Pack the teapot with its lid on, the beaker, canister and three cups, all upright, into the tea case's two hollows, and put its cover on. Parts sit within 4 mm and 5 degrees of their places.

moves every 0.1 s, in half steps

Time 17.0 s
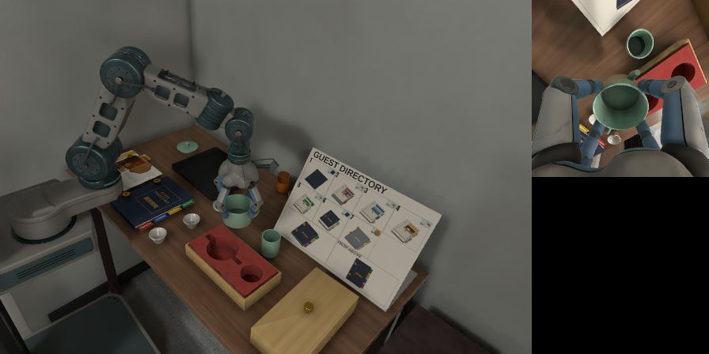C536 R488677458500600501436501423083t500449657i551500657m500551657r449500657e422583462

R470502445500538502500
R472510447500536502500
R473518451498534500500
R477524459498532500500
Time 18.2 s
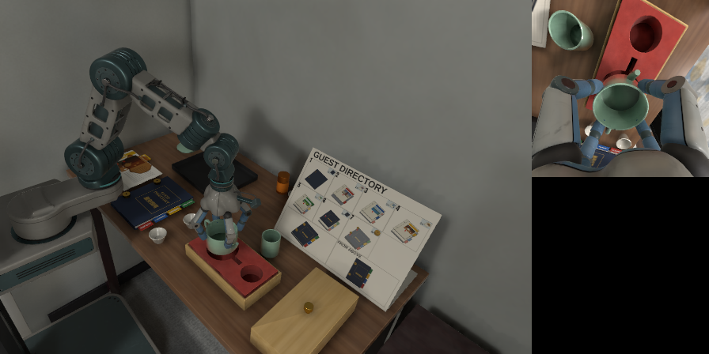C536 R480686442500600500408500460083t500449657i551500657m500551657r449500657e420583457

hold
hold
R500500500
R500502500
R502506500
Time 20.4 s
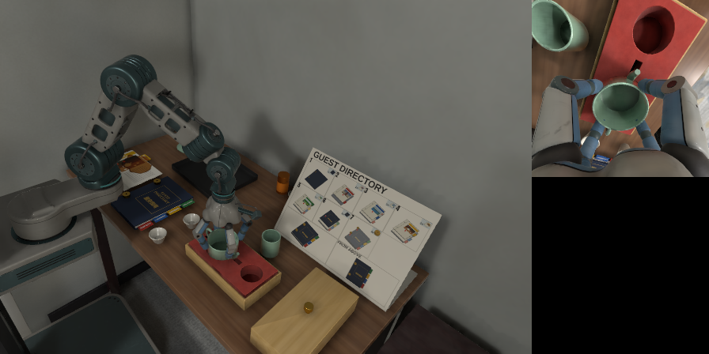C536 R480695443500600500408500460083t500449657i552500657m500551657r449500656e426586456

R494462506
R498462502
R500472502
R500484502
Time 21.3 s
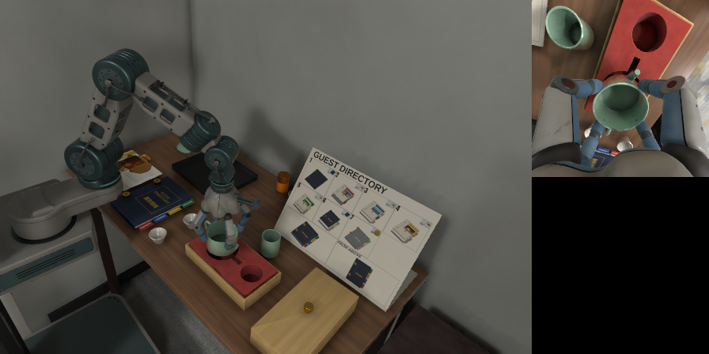C536 R480689443500600499408500460083t500449657i551500657m500551657r449500657e421583457

R502498496502502500500
R502500496502502500500
R500512498
R500526500500502500500
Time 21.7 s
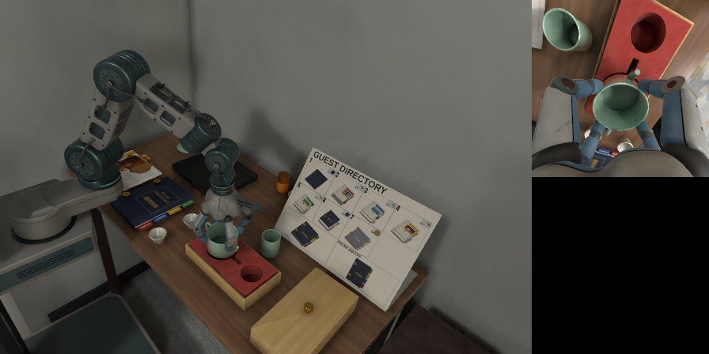C536 R480691442500600500408500461083t500449657i551500657m500551657r449500657e422584456

R500534500
R500534500
R498530500
R498524502
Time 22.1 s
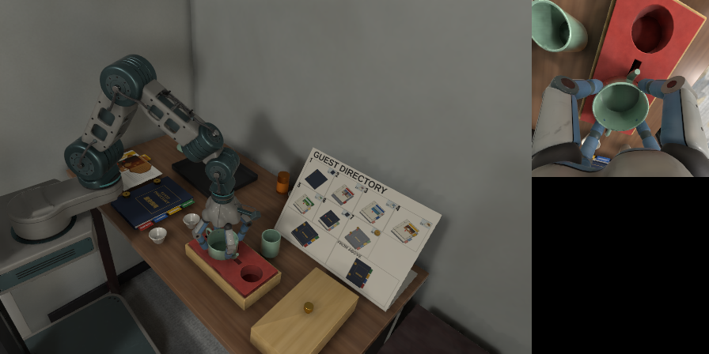C536 R480696442500600501408500462083t500449657i552500658m500551657r450500656e426586456

R498522502
R498524502
hold
hold
R496516504
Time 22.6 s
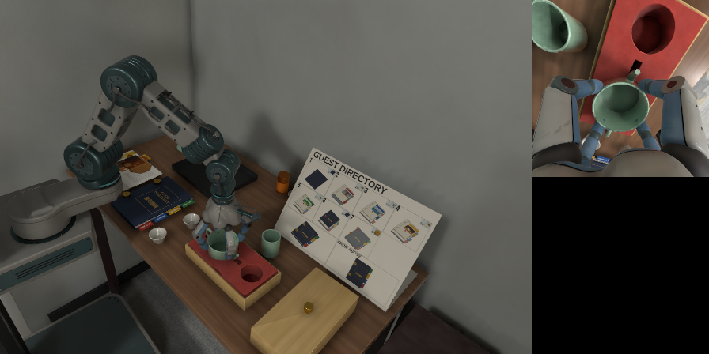C536 R480697442500600501408500462083t500449656i552500658m500551656r450500656e427586455

R496510504
R494502506496498500500
R494492508
R494478508496498498500
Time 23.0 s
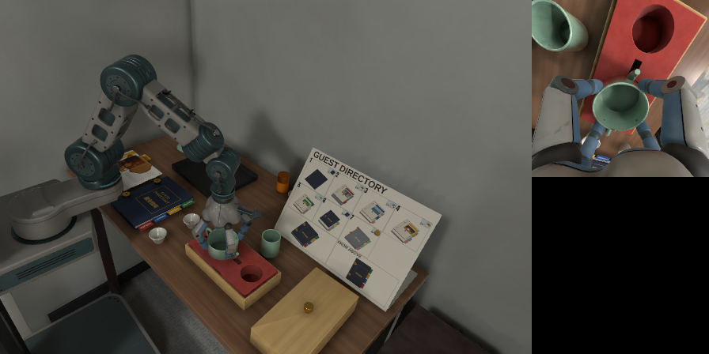C536 R480696443499600500408500461083t500449656i552500658m500551657r450500656e426586456

R494464506
R496462504
R498472504
R500484502
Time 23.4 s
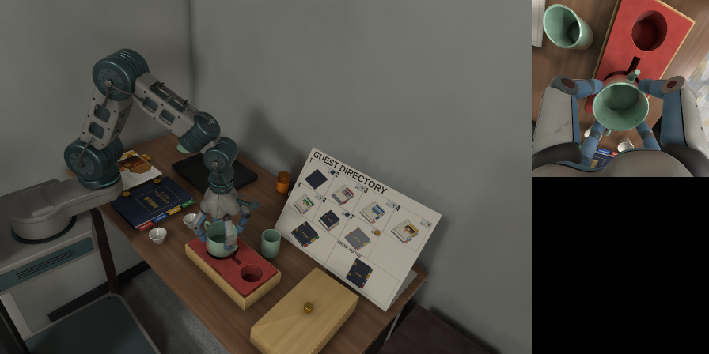C536 R479689443501600499408500461083t500449656i552500658m500551657r449500657e421583457

hold
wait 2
R500498498500502500500
hold
R502498496502504502500
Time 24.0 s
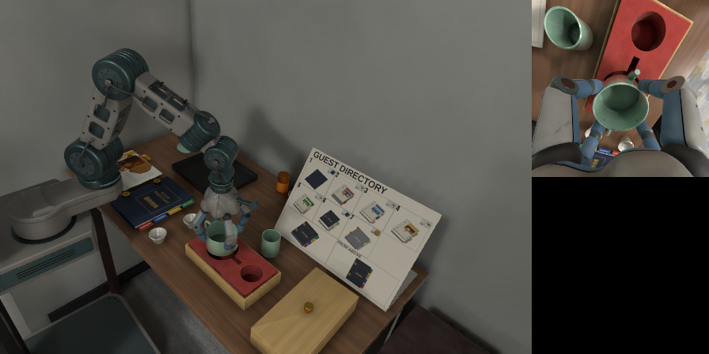C536 R479689443500600499408500461083t500449656i552500658m500551657r449500657e421583457

R502500496502504502500
R502512498
R500526500
R498534502
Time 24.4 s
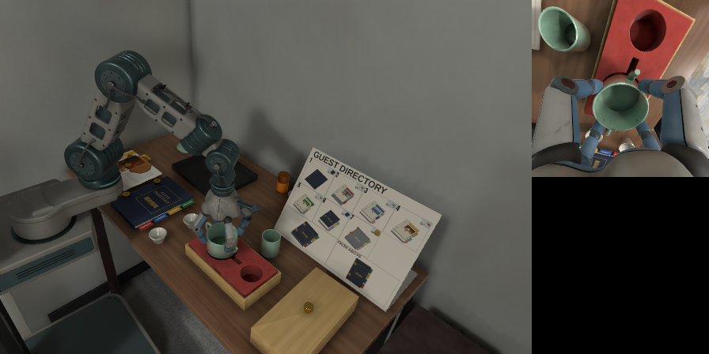C536 R480692443499600500407499463083t500449656i552500658m500551657r449500657e423584456

R500536500
R498532502
R498524502
R496524502
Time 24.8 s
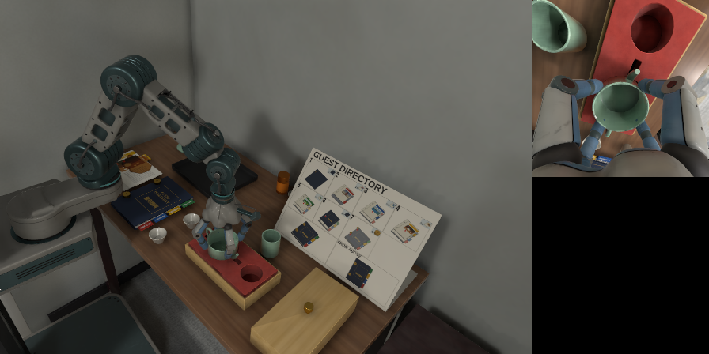C536 R480697442499600501407500463083t500449656i552500658m500551656r450500656e427586455

R496524502
R496526502
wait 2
R496520504
R494514504
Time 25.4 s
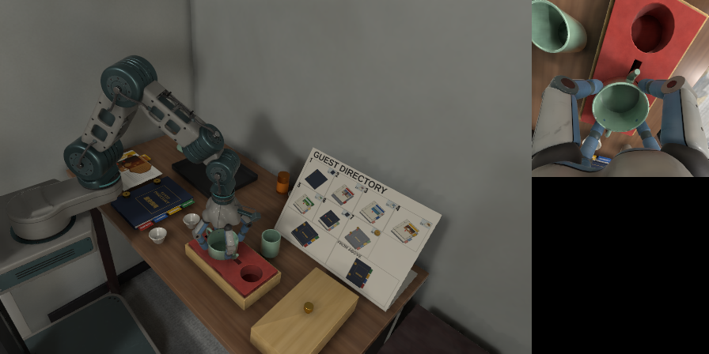C536 R480697442500600501407500463083t500449656i552500658m500551656r450500656e427586455

R494508506496500498500
R492498508
R492482508
R494470508
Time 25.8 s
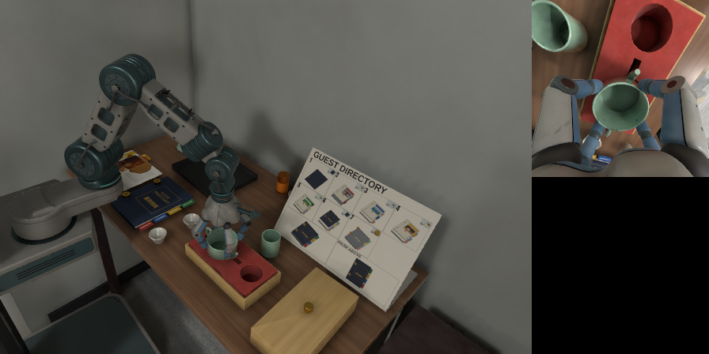C536 R480695443500600500407500463083t500449656i552500658m500551657r450500657e425585456

R496464506
R496470504
R496482502
hold
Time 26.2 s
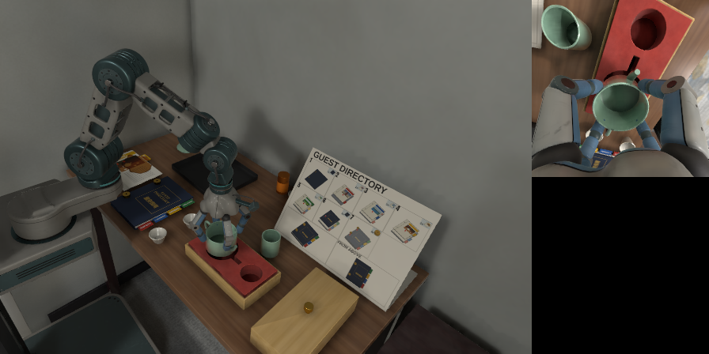C536 R479690443501600499407500463083t500449656i552500658m500551657r450500657e421583458

hold
hold
R502498500500502500500
hold
R504494498
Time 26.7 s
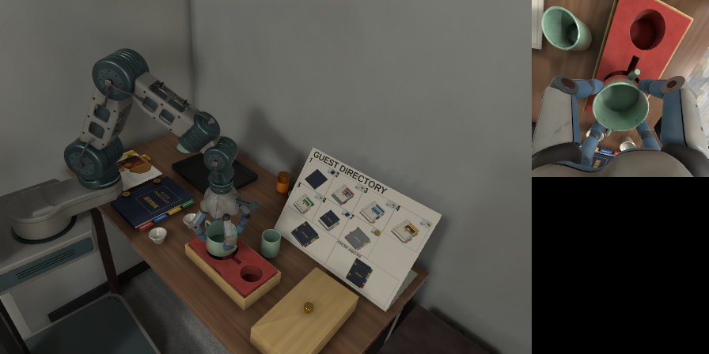C536 R479690443500600499407500464083t500449656i552500658m500551657r450500657e421583458

R504494496502502502500
R504506496
R502522498
R500532500
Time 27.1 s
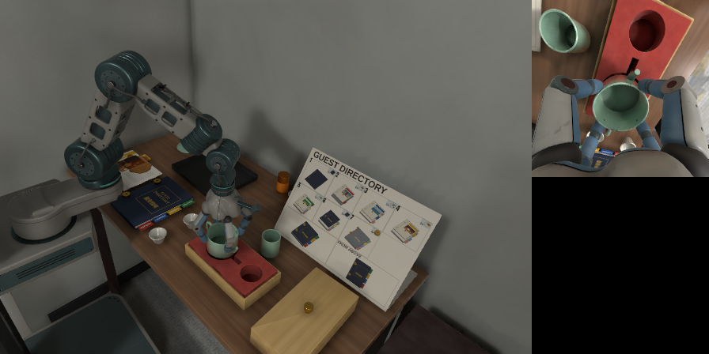C536 R480691443499600500406499465083t500449656i552500658m500551657r450500657e423584457

R498536500
R498534502
R500528502
R498522502
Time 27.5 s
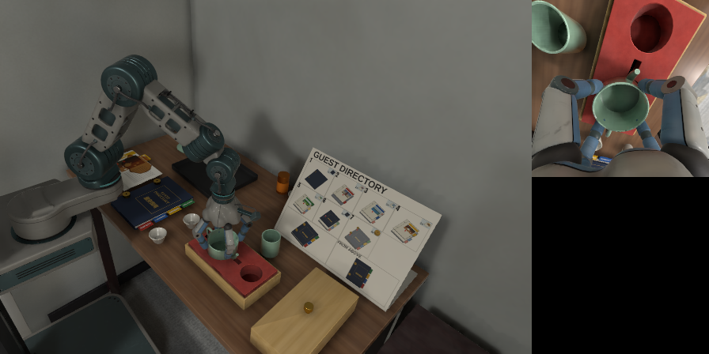C536 R480697442499600500407500464083t500449656i552500658m500551656r450500657e427586456

R496524502
hold
hold
R496518502
R496512504
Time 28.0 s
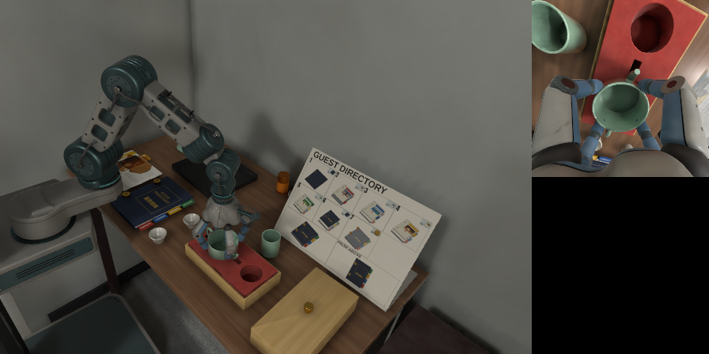C536 R480697442499600501407500464083t500449656i552500658m500551656r450500656e427586455

R494504504
R494494506496502498500
R494478506
R494462504
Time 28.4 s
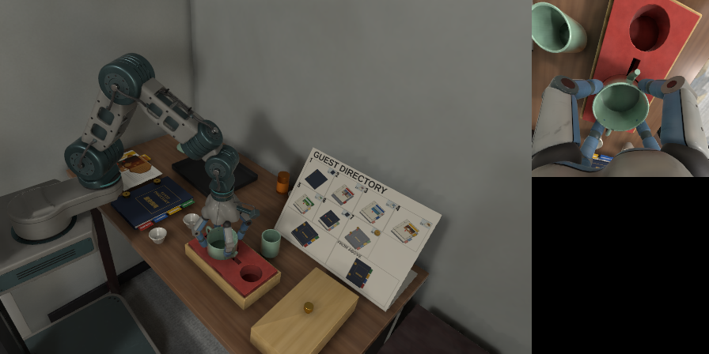C536 R480694443500600499406500465083t500449656i552500658m500551657r450500657e425585456

R496462502
R498472502
hold
R502494500
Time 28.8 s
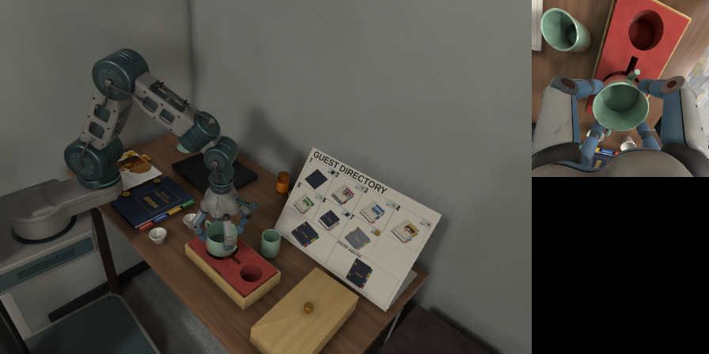C536 R479690443500600499406500465083t500449656i552500658m500551657r450500657e421583457

hold
R500498500
hold
R500494500500496500500
R500486500500490500500
R500482500500482500500
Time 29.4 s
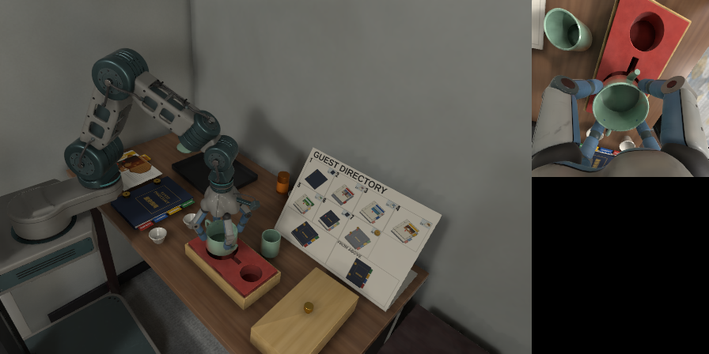C536 R480688443500600499407500462083t500449656i552500658m500551657r450500657e421583458

R500484500500472500500
R500488500500450500500
R500494500500418502500
R500498500500398502500
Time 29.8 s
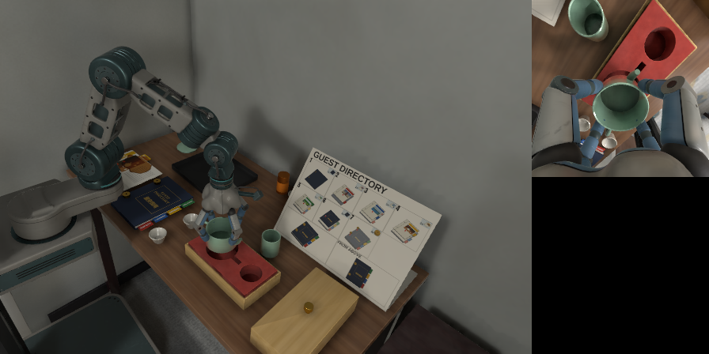C536 R480686443500600499428500431083t500449656i552500658m500551657r450500657e420582457

R500500500500392502500
R498498500500390500500
R500498500500390500500
R500498500500390502500
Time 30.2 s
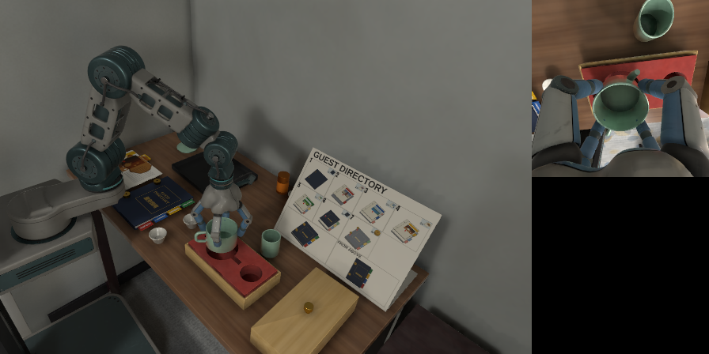C536 R479686443501600499498499400083t500449656i552500658m500551657r450500657e420581456

R500500500500392502500
R500498500500392502500
R500498500500390500500
R500498500500390500500
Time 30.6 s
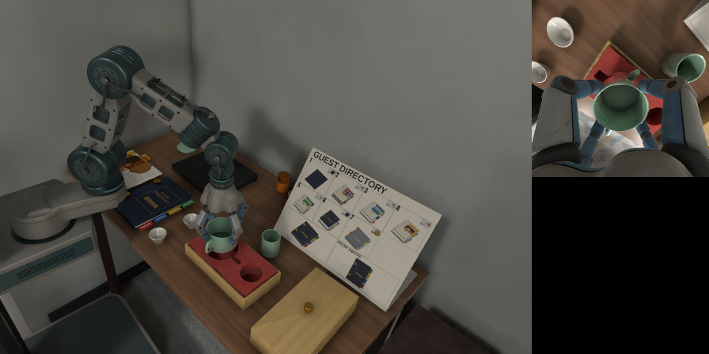C536 R480686443500600499570499429083t500449656i552500658m500551657r450500657e420580454

R500498498500392502500
R498498500500392502500
R500500500500390502500
R500500498502406502500e504500494
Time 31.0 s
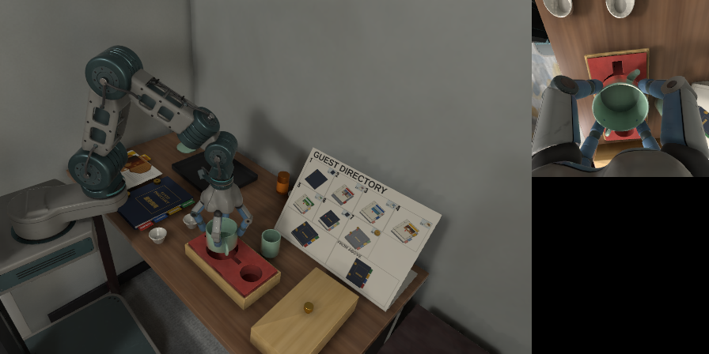C536 R479686443500600499600500500083t500449656i552500658m500551657r450500657e420580451

R500500496504434504500
R500500498504460504500
R502500496504476504500
R500500496504486504500
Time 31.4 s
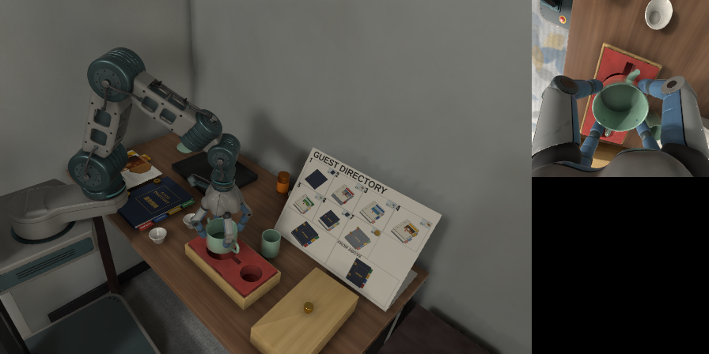C536 R480686443497600502594502535083t500449656i552500658m500551657r450500657e422580449

hold
hold
hold
R500500500
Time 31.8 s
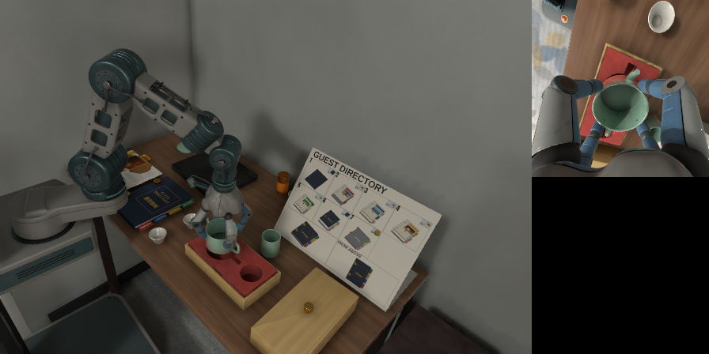C536 R479686442496600503593503538083t500449656i552500658m500551657r450500657e423580449

R500504500
R500508500500498498500
R502512500
R500520500
